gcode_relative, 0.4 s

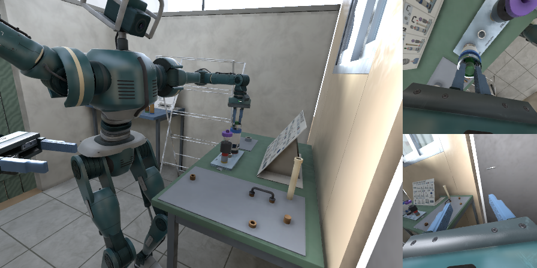R 319 -362 265, 82 57 -4, 57 -82 0, 80. L 310 479 194, 1 -1 -100, -83 -55 0, 20. Base. Camera 766 -505 458, -54 78 -31, 81 59 7

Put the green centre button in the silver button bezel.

T2 G91 G1 X-0.2 Y0.2 Z-0.7 A0.0 B0.0 C0.3 S0.5
